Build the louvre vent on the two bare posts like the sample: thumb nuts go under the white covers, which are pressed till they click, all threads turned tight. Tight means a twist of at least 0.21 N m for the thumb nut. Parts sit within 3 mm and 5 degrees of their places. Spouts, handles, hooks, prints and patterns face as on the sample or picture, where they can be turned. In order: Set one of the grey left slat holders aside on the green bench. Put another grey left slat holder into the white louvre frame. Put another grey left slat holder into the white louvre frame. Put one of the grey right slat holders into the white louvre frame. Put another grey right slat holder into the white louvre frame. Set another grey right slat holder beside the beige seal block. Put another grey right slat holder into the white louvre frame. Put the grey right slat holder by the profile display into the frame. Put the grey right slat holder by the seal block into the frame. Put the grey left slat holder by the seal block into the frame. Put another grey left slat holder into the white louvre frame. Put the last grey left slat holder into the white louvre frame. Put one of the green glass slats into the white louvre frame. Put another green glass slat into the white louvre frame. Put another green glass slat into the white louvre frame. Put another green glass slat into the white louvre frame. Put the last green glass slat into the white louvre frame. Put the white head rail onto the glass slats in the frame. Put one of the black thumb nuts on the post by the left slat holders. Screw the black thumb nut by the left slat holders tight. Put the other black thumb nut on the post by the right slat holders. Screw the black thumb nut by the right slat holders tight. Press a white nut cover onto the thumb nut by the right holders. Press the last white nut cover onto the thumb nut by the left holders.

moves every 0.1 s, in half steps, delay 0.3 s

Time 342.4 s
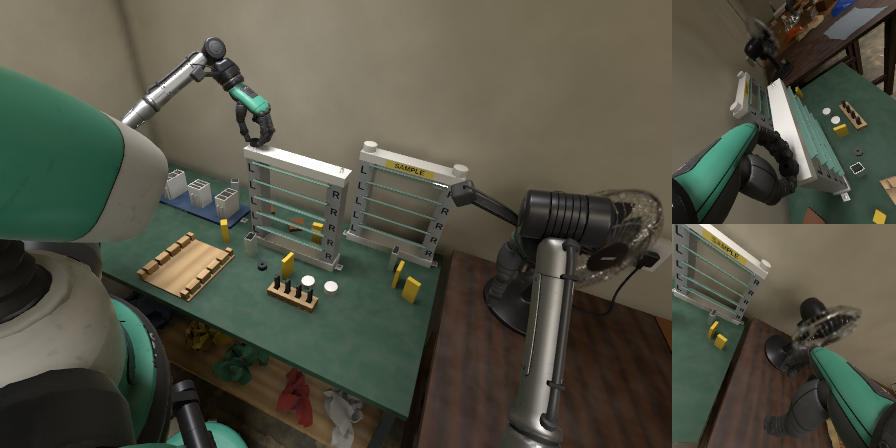C538 R572593337502600499564499577066t515506625i523587626m506587626r490540566l479539560e535598255 L451599459498600501401498516025t515472624i525433625m506432625r490457556l478458551e380586410

L504500499499392498500t500502500m500500499r500500501
L504502499501394497500t500502500m500501500r500501502l500501501
L504500499502394499500r500502506l501502505
L502498499502396499500i500500501m500500501r500501504l500502504
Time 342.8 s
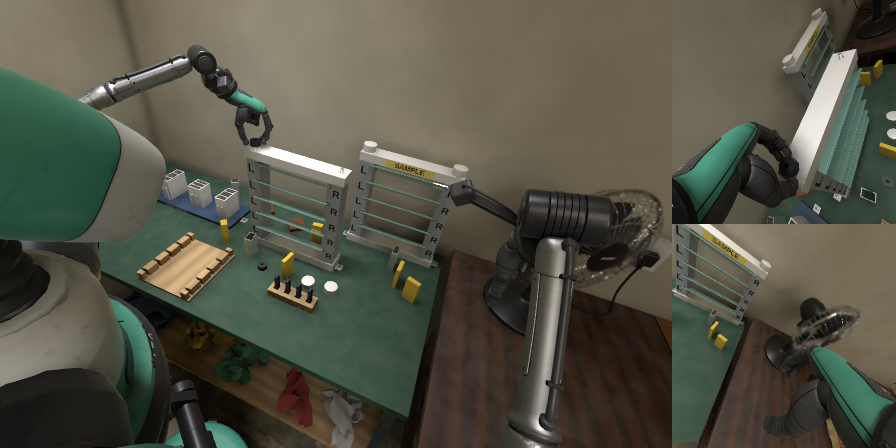C538 R572593337502600499564499577066t515506625i523587626m506587626r490540566l479539560e535598255 L451599459499600500419499441032t515476624i524429625m506428625r490457556l478458551e363574402

L502498499500406500500r500501506l501502506
L502500499500422500500r500501505
L503500497501454502500l501500504
Lr500500502l500500502
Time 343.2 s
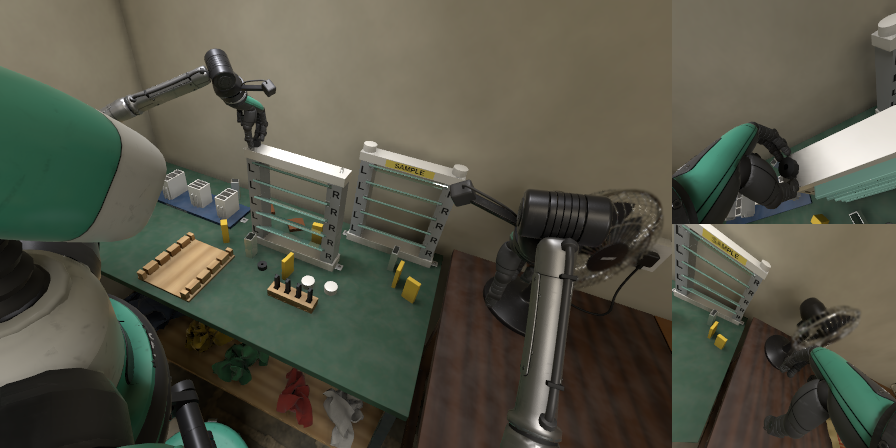C538 R572593337502600499564499577066t515506625i523587626m506587626r490540566l479539560e535598255 L451599459500600500484501401034t515477624i524428625m506429625r490459560l478460554e373583407

Lr500500501
L497500499498500501500
hold
L500500500500502500500t500498500i500504500m500504500
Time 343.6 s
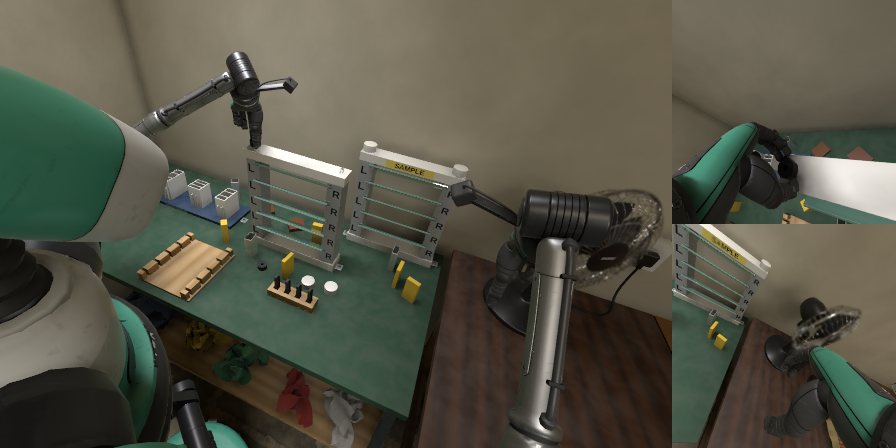C538 R572593337502600499564499577066t515506625i523587626m506587626r490540566l479539560e535598255 L452598459500600501521501402034t515478624i524428626m506429626r490460565l479461559e385590411

L500500500500514500500t500495500i500506500m500506500
L500500500500530500500i500506500m500506500
L498500501500562500500t500496500i500504499m500501499
L499500498500592500500t500501500i500501500m500502499
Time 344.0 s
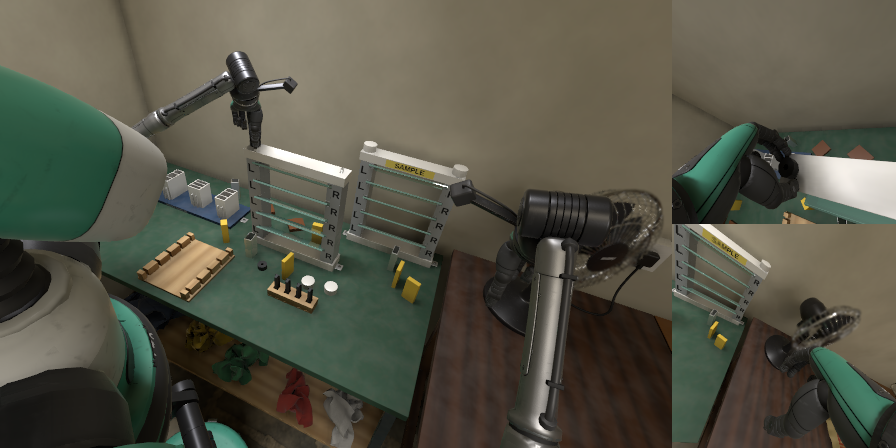C538 R572593337502600499564499577066t515506625i523587626m506587626r490540566l479539560e535598255 L452599459500600501521501402033t515477624i524429626m506430626r490460566l479461559e385590411

L499498496500604500500t500489497i499506498m500506497r500500499l500500499
L499496498501606497500t501477493i498511497m499512496r500500497l501500497e429416462
L501496497501608497500t503469488i498517494m499516493
L502494499501608497500t503471489r500500497l501499497
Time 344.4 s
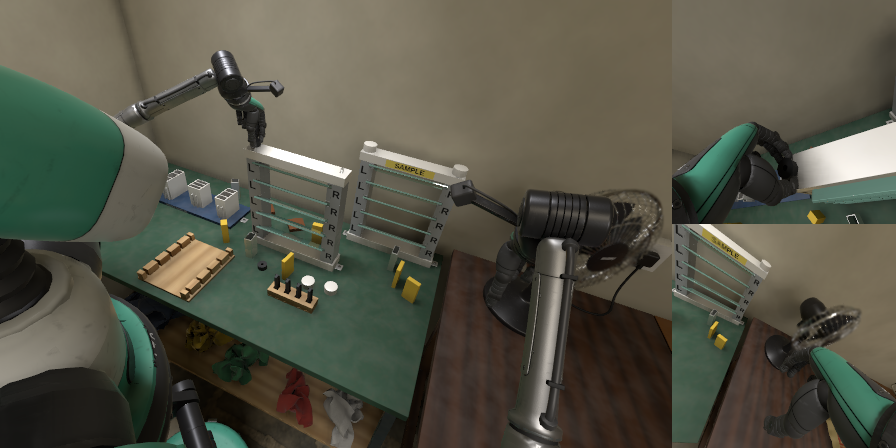C538 R572593337502600499564499577066t515506625i523587626m506587626r490540566l479539560e535598255 L451599459499600500478500402025t516474625i524435625m506434625r490460566l479461559e372583407

L502494499501608497500t503473490m500515494r500500497l501499497
L502494499501606497500t503475491i497515496m500513495
L500494500502606499500t502478492i498512496m500511496r500500497l500500498
L502494499502606499500t501482494i498510497m500508497r500499497l500500498
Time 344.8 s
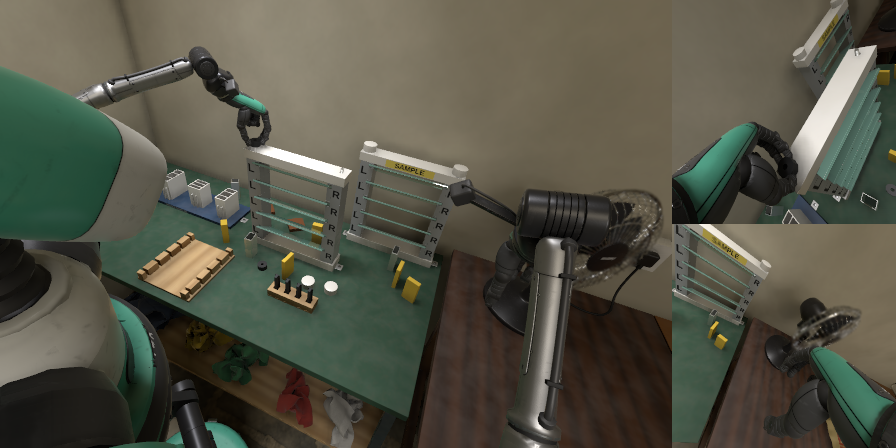C538 R572593337502600499564499577066t515506625i523587626m506587626r490540566l479539560e535598255 L451599459499600500416499446020t515471624i524435625m505436625r490460563l479461556e363573402

L501496497502596499500t500487496i499508497m500506497l500500498
L501494497501578502500t499490497i499507498m500505498r500499498l500499498
L501494497501546502500t498492498i499505499m500503499
L501494497501518502500t498491498i499507498m500504498r499499499
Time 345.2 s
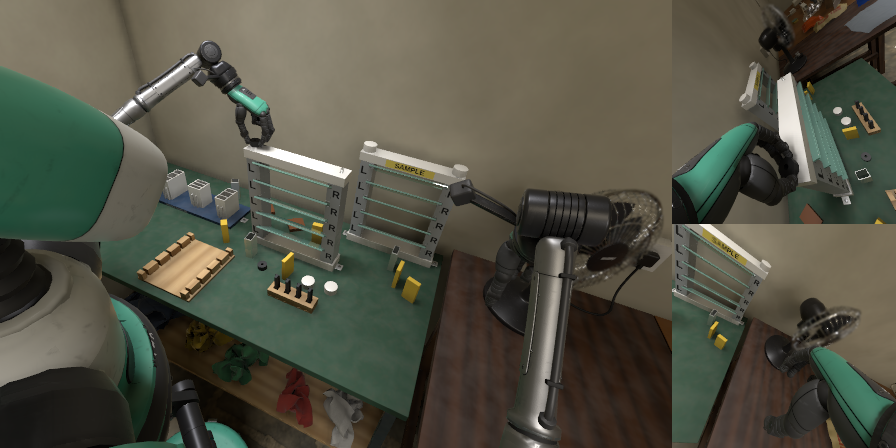C538 R572593337502600499564499577066t515506625i523587626m506587626r490540566l479539560e535598255 L451599459500600501402500521021t517472624i524435625m506437625r490460559l479460553e381587410

Lt498487497i499507498m500504498l500499499
Lr500499499
L501496497500496500500t499491498i499505499m500504499r500499499
L501496497500486500500t500497500i500502500m500501500r501500500
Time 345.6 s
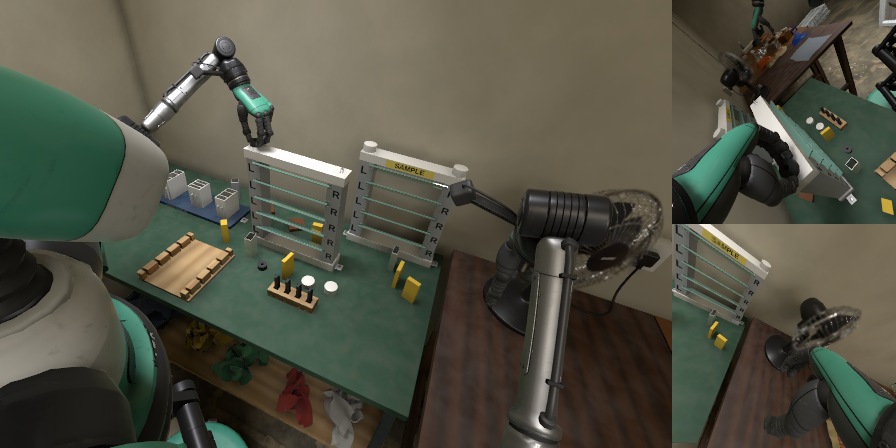C538 R572593337502600499564499577066t515506625i523587626m506587626r490540566l479539560e535598255 L452599459501600500417500556022t517473624i524435625m506437625r490459557l479459552e394587413

L499496498500470500500t500501500i500499500m500499500r500501501l500501501
L499496498500444500500t501501500i500498500m500498500e428496488
L497498499498422501500t501501500i500497500m500498500
L497498497497414499500t501501500i500497500m500497500
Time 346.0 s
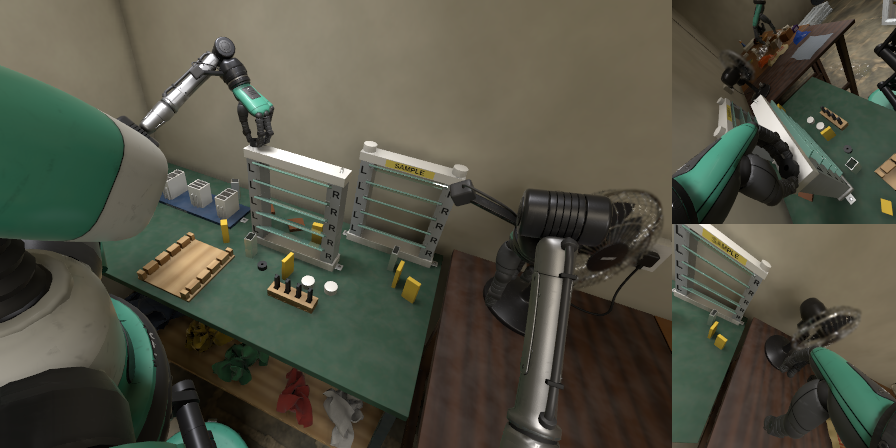C538 R572593337502600499564499577066t515506625i523587626m506587626r490540566l479539560e535598255 L452599459500600501415500552023t516474625i524436626m506437625r490458556l478458551e393587412

L499498498499412498500t500503500i500495500m500494500r500500501l501500501
L502500499500410500500t499502500m500494500r500500503
L502502499499410498500r500501503l501501505
L501502497499410498500m500499500r499499505l500501504
